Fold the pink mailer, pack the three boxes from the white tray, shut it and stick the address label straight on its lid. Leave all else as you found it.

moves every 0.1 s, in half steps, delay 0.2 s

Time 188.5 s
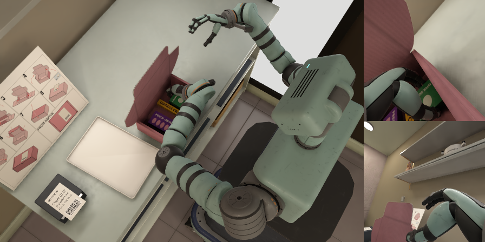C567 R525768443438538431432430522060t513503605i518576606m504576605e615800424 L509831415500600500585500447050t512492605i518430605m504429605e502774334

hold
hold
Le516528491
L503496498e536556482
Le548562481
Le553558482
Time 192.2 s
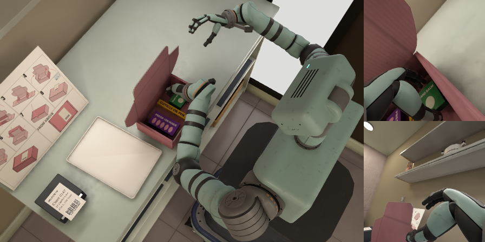C567 R525768443438538431432430522060t513503605i518576606m504576605e629789438 L509826415500600500585500447062t512498605i518423605m504424605e514789329

L502410496t500488500i500513500m500512500e483472521
L499436488501510502500t500489500i500512500m500512500e471476503
L497472478503522500500t500490500i500505500m500505500e460490474
R484496491501498502500 L496494463507542500500t500497500i500505500m500505500
R464494484500498503500 L493500449511562502500t500497500e434508409
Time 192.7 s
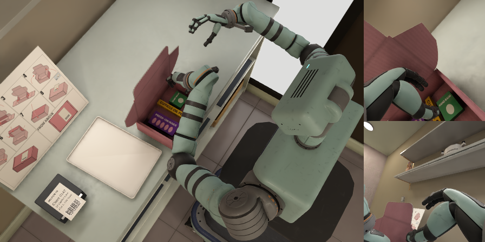C567 R526768443438537431433430522060t513503605i518576606m504576605e629789438 L509806414499600501583501445041t512488605i518435605m504434605e510784331

R446496479501498504500 L491502435514580502500t501497500m500502500e426500383
R437496476502498506500 L490502426517594503500t501500500i500501500m500501500
R436494474501498504500 L491502424517600503500t500499500
R441494471500500503500 L492502422517602503500
R448502463500500503500 L493500427517594503500
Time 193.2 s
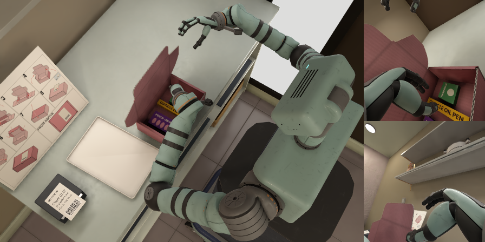C567 R513768439439535429435427520060t513503605i518576606m504576605e616791437 L507807399501599513526512404031t513483605i518440605m504439605e488781298

R455510456 L493500434516580501500e471452430
R463514457 L495502447512560499500
R472516463 L500504461509542499500
R484514477506502508500 L503524473504524499500
R493510490512502521500 L507548485502510499500
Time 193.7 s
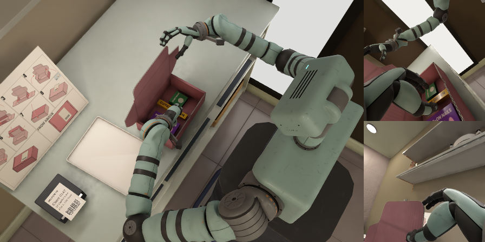C567 R500770429439534429436426520060t513503605i518576606m504576605e607793434 L506808383511597521459524412030t513482605i518440605m504439605e481771282

R499506498518500533500 L513552491
R500506500527500542500 L518542490
R503504498531500544500 L513524491
R509500496531500542500 L507506495
R515498494533498540500
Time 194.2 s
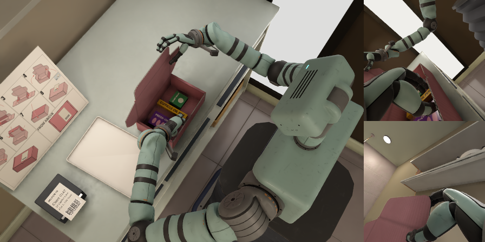C567 R497773427430527435459409506060t513503605i518576606m504576605e598799422 L509819378514597522449526418030t513482605i518440605m504439605e485777278

R519498492536498541500i500499500
R519502492539500539500
R520504493541502537500t493500500i500498500
R518508495542504536500t490500499
R518512495542506536500t489498499i502497500
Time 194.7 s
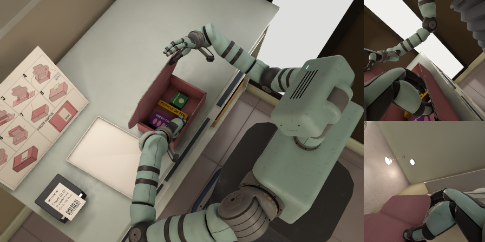C567 R501774425421520442495403474060t521504605i517577605m504576605e594799419 L509819378514597522450526418031t513482605i518439605m504439605e485777278

R517516496545510540500t487497499
R515520497546514541500t486496499
R514526495542514536500t486494499
R512530496533512526500i502500500
R510534498520512508500t489490498 Li500501500
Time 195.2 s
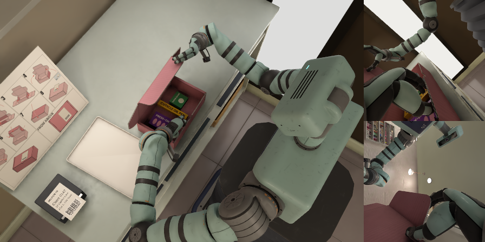C567 R505778425411509456522424439053t515509605i517574605m504576605e594801416 L509819378514597522450526418031t513482605i518439605m504439605e485777278

R510540498509512489500t492488498i503501500
R506540498498510477500t495487498
R500536500492506474500t498488499i503499501
R498524501493502480500t500491499 L502500499
R498510501498500490500t503494500i502497501
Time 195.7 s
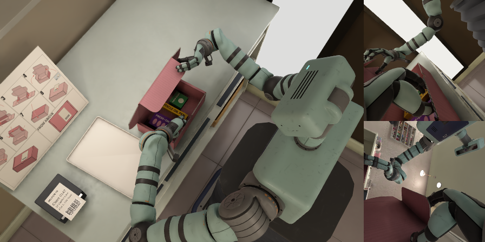C567 R507788424407516466513430430062t505502603i518578605m504576605e598804412 L509819378514597522450526418031t513482605i517439605m504439605e485777278

Rt506506502i500494501m500498500
Rt506511502i499493501m500497500
Rt505511501i499493500
Ri500494500m500497500
Rt501503500
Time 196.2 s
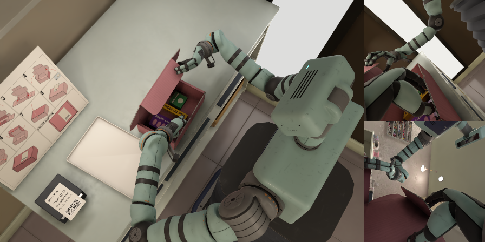C567 R507790425408521465509427432060t511504605i517577606m504576605e599804412 L509820378514597522450526418031t513482605i517439605m504439605e485777278

R503490498495498493500t500496500i501499500m500501500 L498494501
R508468494479494480500m500501500e514496517 L492488503i501502500
R510450490464492466500 L487470502
R505448494453490457500 L484440491i500499500
R499454498448492453500i501498501 L474426477499496496500
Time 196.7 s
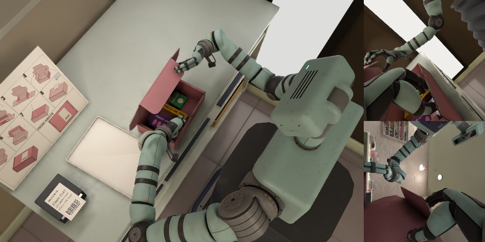C567 R508786424412526461504420440059t512504605i517577605m504576605e602804415 L508818378514597522450526418030t513482605i518440605m504439605e484775278

R496458498452494455500i501498500 L452436463495484482500
R507462503463496467500i500499500 L427452451490470465500
R538464520481498484500 L406464439486456449500
R554470533494500495500t500503500i499497500m500496500 L402470437487448439500
R536484531494502495500t500508500i500491500m500490500 L415474445489448439500
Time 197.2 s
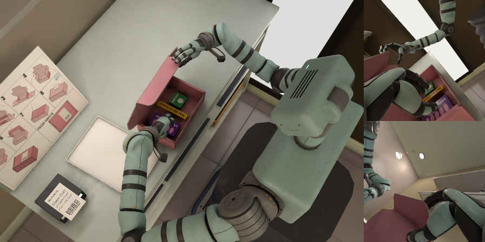C567 R509776424426536443474407474059t512504605i518575605m504576605e607801422 L494803369528594520469529409031t513482605i518439605m504439605e481764266

R507500531484504484500t500510500i500488500m500488500 L433476459496450445500
R483516541468506468500t500510500i500496500m500495500 L450476477503452452500
R466528553455508453500t500503500i500496500m500495500 L463478492506452457500
R460532557446510443500t500503500 L468478503510450454500
R466532553443512440500t500503500i500495500m500496500 L470480509514448454500
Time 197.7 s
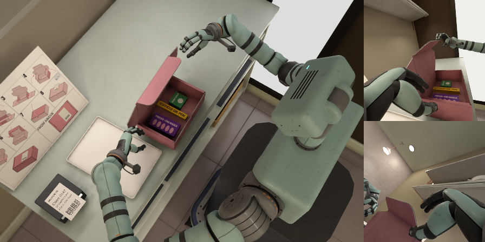C567 R514775433430538440460409488040t512513605i518565606m504565606e611799426 L477795359558573535524526406031t513482605i518439605m504439605e485762256

R479528536451512444500t500503499i500498499m500499499 L471480511514446454500e522524482
R492522520455510449500t501511498i500493499m500496499 L473480514515448455500e517518486
R502518510452510453500t500501500i500499500m500499500 L476482514516450460500
R509516509453510457500t500505499i500496500m500498500 L480486514513458466500
R511514509454508459500t500497501i500502501m500501501 L485488513511468473500
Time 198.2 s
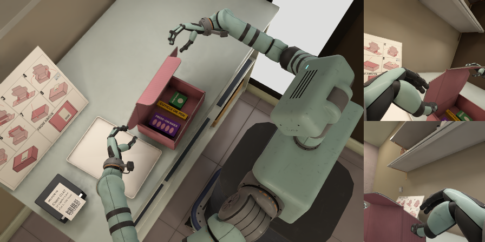C567 R507784444446537424419451534026t513521604i518559605m504560605e614789439 L467789363556537575577511437031t513482605i518439605m504439605e490766249

R511512509458508464500i500502500 L489490508507478483500
R511510505465508471500 L497494502503488493500
R508506501476504480500
R506500501489502491500 L502496499500500500500
hold
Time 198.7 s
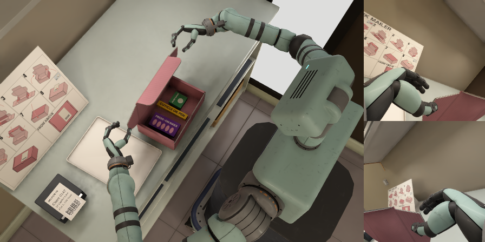C567 R509787446450523416414497550029t513519605i518560605m504561606e619782445 L463787366542523588590500457031t513482605i518439605m504439605e489764249

hold
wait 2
L503496500
L506496501
hold
hold
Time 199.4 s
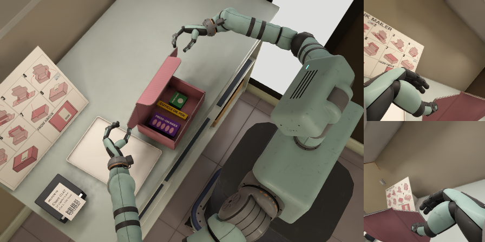C567 R509788446450522416414500551030t513518605i518560605m504561606e620782445 L463786366543523588590500456031t513482605i518439605m504439605e489763249

R493498490502494503500t500503499i500499500m500497499 L517502507502500503500t500498500i500502500m500502500
R487498482505488507500t500509499i500494500m500492499 L530506515505500507500t500492500i500507500m500507500
R488500479t500511500i500489500m500488500 L528508519t500488500i500512500m500512500
R491500480t500501500i500497500m500499500 L518504519t500494498i500503499m500502499
R493500483t501507498i500496499m500498499 L513502518t500499500i500502500m500501500
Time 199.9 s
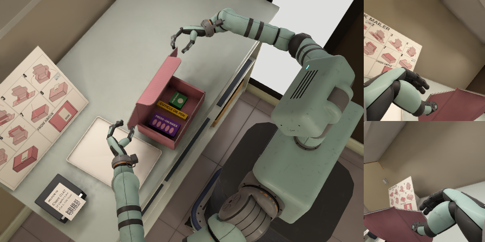C567 R508788444454522414411497546020t513524604i518557605m504556605e616783444 L467788368542522588590503456022t513478605i518443605m504444605e489766251

R495500486t501513496i499493498m500496498 L509500516t500497500i500505500m500505500
R499500491t502518494i499489497m500493498 Lt500498500i500504500m500504500
Rt501515494i500490496m500494498 L501498502t500496500i500506500m500505500
Ri500492497m500496499 Lt500496500i500505500m500505500
Rt501510496 Li500505500m500505500
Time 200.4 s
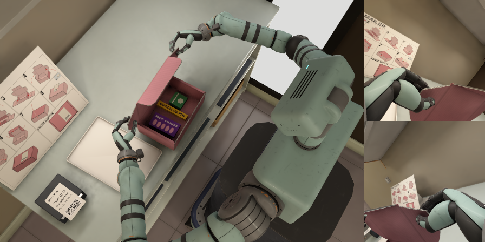C567 R506789440454522414411497546000t514536601i517548604m504549604e616784443 L469789372542522588590503456008t513472604i518451605m504450605e487766254

Ri499492497m500496499 Lt500496500i500506500m500506500
Rt501511496i499491497 L504496499501498502500t500496500i500503500
R507500495496510505500m500495498 L508498497507490500500t501493498i499505498m500502499
R511500492490524510500e532522480 L512500496514480495500t502485494i499509496m500503497
R515502490485534513500 L515502497521470492500t502480491i499512494m500506496
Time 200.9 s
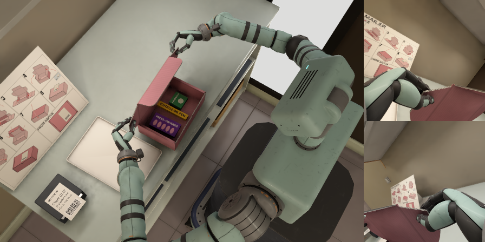C567 R506789440453522414412496547000t514537602i517547604m504548604e617785442 L469789372540521589591504458000t513469605i518456606m503456606e488768253

R515502487483538514500t501512495i500490496m500495498 L518502497525464494500
R516504484481542515500 L519502496525460494500t502481492i497514494m501508497
R515504482481546515500 L520500498524458493500
R514502478483546517500 L526502502521456495500m501508496e577590534
R513500474485546518500e518492505 L528500505517454500500
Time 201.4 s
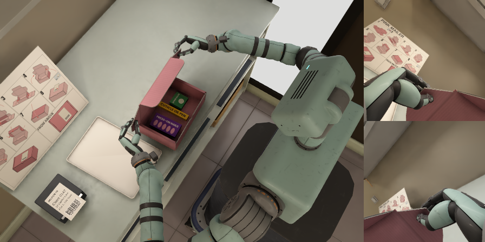C567 R508789439428505431430495572000t514537602i517547604m503548604e627792435 L471789371516503599599504484000t513466604i521457605m503456605e499782253

R513500466490550514500m501493497e502508489 L533498509513450501500
R510500462496554508500e489538459 L536498514507448500500
R505498458499550496500e476546448 L535496519495450496500
R499494460497548482500 L529494521483454490500
R494494460494548475500 L527492525481454484500e572528603
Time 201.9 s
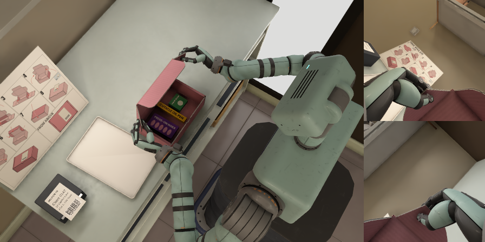C567 R511789434405489471471497596000t514539602i517548605m504549604e631794431 L477789372471490595596503529000t513467604i522457606m504456605e522804266

R489494459493546473500t501509496i499488495 L528494527483456480500t503479491i495515493m500507497e555516610
R487496460487542475500 L529496528487460475500e542504605
R491500462482538478500 L529500524491466472500e531494590
R514512464479526480500e465522422 L538514505493480473500i500514493e521496544
R536528465480512485500t501513494i500490496m500494498e508514455 L547530484498494477500e507502495
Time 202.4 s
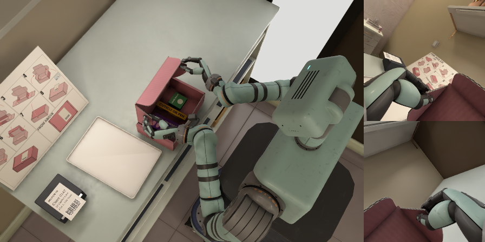C567 R510789425402512518518505598000t514536602i517547604m504548604e614809406 L483789377432513572572495569000t512467604i516457606m503456605e542811298

R544542469495502503500e550506487 L547544477507500500500e479506456
R539550475510498522500e569498508 L541554479515504521500t506480491i502512495e468502440
R532552480509494520500 L532554483511506516500e478500447
R524548486503492508500 L522548487503508505500
R514530492498494501500 L513528494i495514494m501509495
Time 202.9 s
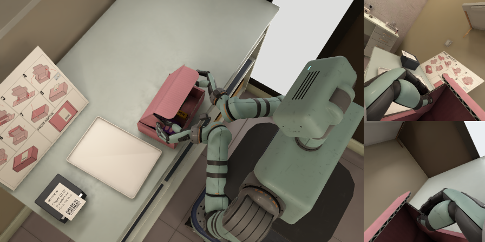C567 R520799418404510525526510596000t513536603i517547604m504548605e625809402 L494799373429509570569490572000t512467604i519457605m503455606e538811288

R505512497i500492497 L504508499498504497500
hold
hold
R499502498500498497500t502511496i499494498m500495498 Lt505476489i496516492m500510494
R502502499502496496500t500504498i500498499m500498499 Lt506472485i496518490m500512493
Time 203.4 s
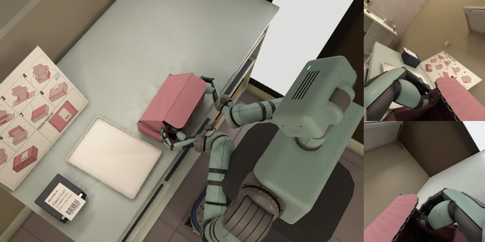C567 R522803417403508522523510597000t513535603i518547604m504548605e628809404 L496804371431508572571490570000t512468604i520458605m504455606e538811286

R503502500502494496500t500499500i500501500m500501500 Lt507471485i496519490
R503500500502494496500t500499500i500501500m500502500 Li498518490
R504500499t500498500i500502500m500502500
R510500498502498499500t500498500i500502500m500502500
R525496494502498499500t500496500i500503500m500504500
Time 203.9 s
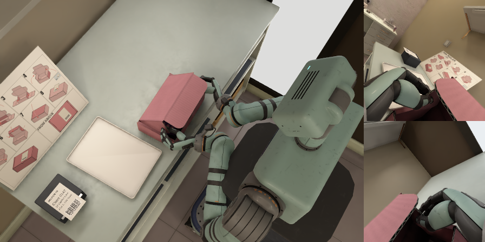C567 R523804417402510519520507598003t513534603i518548604m504550605e629808406 L496804371431508571571490570000t512467604i518458605m507456606e538811286

R539490493t500498500m500502500
R541472503500498500500t500491500i499509500m500507499 Lt508470484i498516492
R535452515502496499500t500485501i499515501m500512500
R517446520510482490500t500482501i500516501m500514500
R498448521519464482500i500509501
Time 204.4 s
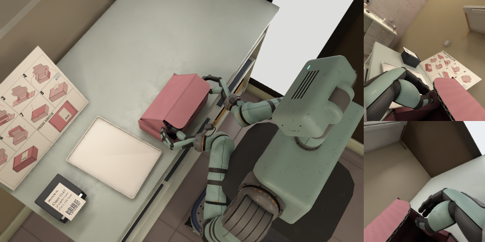C567 R531800417402511517518506598017t513527603i518557604m504557605e639805408 L496804371431508572571490570000t512468604i518459605m507456606e537811286

R489452522526446474500t500492500
R484456523532436468500 Lt509470484m497512493
R485462520530432467500t500498500
R485470513529430468500 Lt507477489i498513494m498510494
R482476495525428473500e479334583 L500502497497502500500t502492497i499504498m500503498
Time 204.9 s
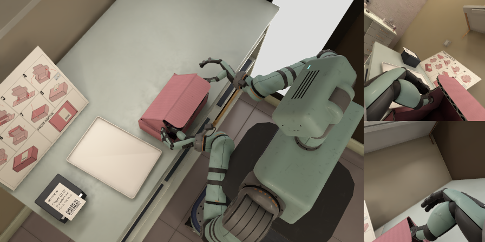C567 R530789422408533479473486595046t512510604i517569606m504569605e642776444 L496804372431508572571490570000t513468604i518458605m506456606e538811286

R480480478520428476500e455348561 Lt500501500i500499500m501500500
R473484461515432480500e430368546 L502500496497504500500t500501500i500499500m501499500
R466486451511436485500e410390531 L502498496496504501500t500501500i500498500m501498500
R464488445510444486500e402408520 L502498496496504501500t500502500i500498500
R463492436508454487500e396432509 L505498494t500505500i500492500m500494500
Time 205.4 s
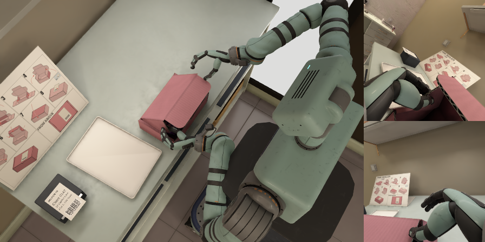C567 R525785416446557439418482555046t512510604i517569606m504569605e627739460 L497804371432509573573492568002t513470605i518456605m507454606e537811285

R462500431506470491500e403460501 L512498486498502501500t500507499i500488499m499492499
R464512435502486496500e414488496 L522494475t500504500i500491500m498493500
R469520448e429506493 L524486464m498496500
R479524466e452514494 L509470457500502500500m498499500
R487522482e469516495 L491466460494508502500i499500500
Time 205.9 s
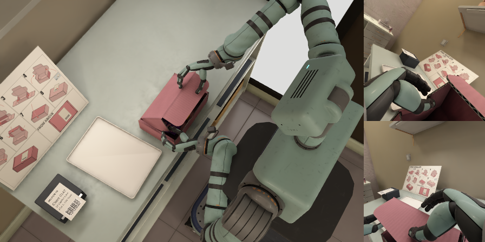C567 R516785400470563429405486528046t513510604i517569606m504569605e607730460 L499804369434510574574494567017t512476604i518446605m506447605e539811281

Rm499500500 L473480472479520505500m499500500
L460494484464534508500
R500500497 L452498490451548510500
Rt498502501 L449496497440558512500
L451496503435564516500
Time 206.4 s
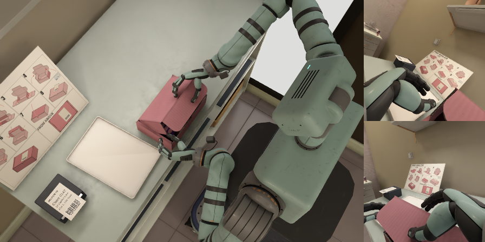C567 R513790396470563429405486528047t513509604i517569606m503569605e600732460 L495799361449524582586509551018t512476605i517445605m504446606e522803264

L457498508438566516500
Rt499500500 L464500515448560517500
Rt500505499i500496499m500498500 L470500523459556519500
Rt500506499 L472502529473556521500
L472504534483560524500
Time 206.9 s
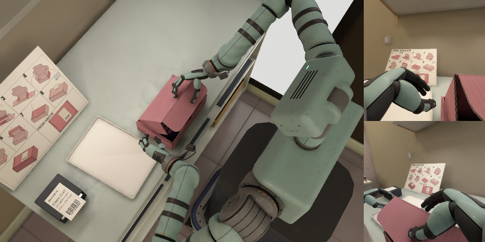C567 R513790396470563429405486528047t513509605i517569606m503569605e600732460 L484801364489564576592535484018t512476605i517445605m504446606e490772255

L471508542489566527500
L467508547495570528500e466458536
L468510552501574529500e476488546
Rt500501500m500498500 L471516552499576530500e496538557
Rt499499500i500501501m500499500 L469524551495572528500e507568573
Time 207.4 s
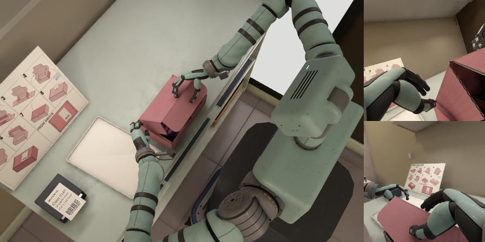C567 R513790396470563429405486528041t513513604i517565605m503569605e600732460 L477803373512573567560549437018t512476605i517445605m504446606e482760259

Rt499498500i500502501 L476524556494566526500e505564601
L493530571489562522500e497534632
Rt499497500i500501500 L517536583482556520500e500512651
Ri500501500 L541540593477548516500e512498660
L553538583480534509500e522492636
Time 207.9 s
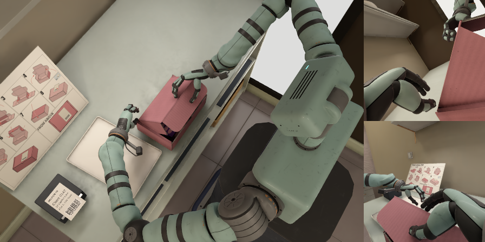C567 R513790396470564429405486528043t513512604i517567606m503569605e600732460 L471811391533582546491552415018t512476605i517445605m504446606e482772292

Ri500501500m500501500 L547528553489516505500e520498581
Rt499499500 L533518526
L521512512
Rt499500500i500499500m500498500 L513508505
L507502503
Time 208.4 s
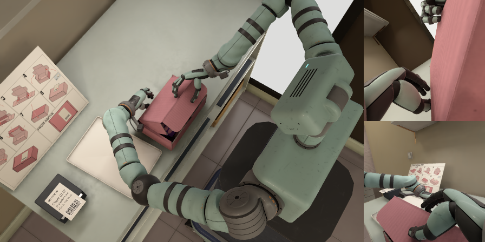C567 R513790396470563429405486528046t513510605i517568606m504570605e600732460 L482820407536589529470541414018t512476605i517445605m504446606e486773311

Rt500502500
hold
Rt499501500
hold
hold
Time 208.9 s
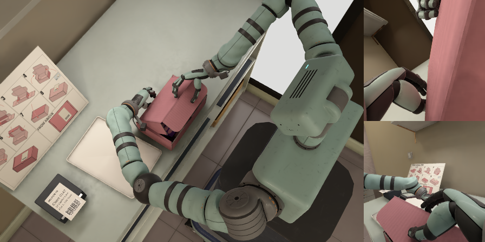C567 R513790396470563429405486528046t514510605i517567606m504569605e600732460 L483821408536589529470541414018t512476605i517445605m504446606e487773312

L501498494
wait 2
Lt501501500
hold
R500498497501500502500
R501504494507506510500
R500512490510512518500e491526497
R498516490510512518500e486524498
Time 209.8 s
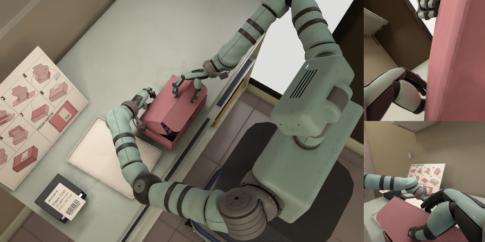C567 R513790396467564431406483529046t513509605i517567606m504568605e600733460 L483821408536589529470541414018t512476605i517445605m504446606e487773312

R493516493508508511500e485524496
R489520498506504505500e488522496
R490520502506502501500e488516496
R496524501506502505500e495530496
R502526496506500513500e508546497 Lt501501499
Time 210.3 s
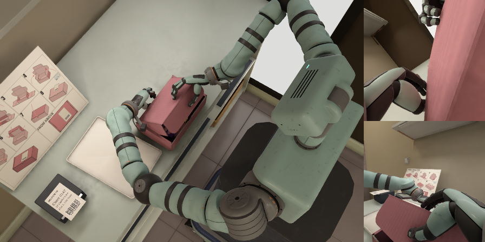C567 R511795396457565437410473533046t513508605i517567606m504568605e598738459 L483821408536589529470541414018t512476605i517445605m504446606e487773312

R505524494507500517500t499503500i500499500e517556496
R510524493507500520500t498505500e525566494
R511524492508502521500e530570491 Lt502500500
R510524493509502523500i500499500e528566488
R510524493509500523500t498504500 Lt503500501
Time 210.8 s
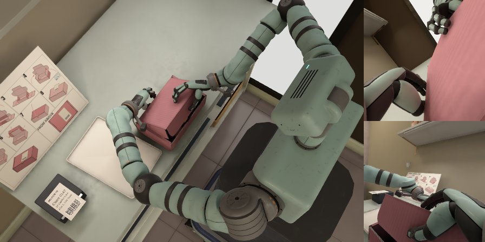C567 R512802395447562442415457531046t514508605i517566606m504568605e603753458 L483821408536589529470541414019t512476604i517445605m504446606e487773312

R510522490507500524500t497502500
R509518491507500520500
R507512493506500515500t498501500i500501500
R505506497
R500502497501500504500
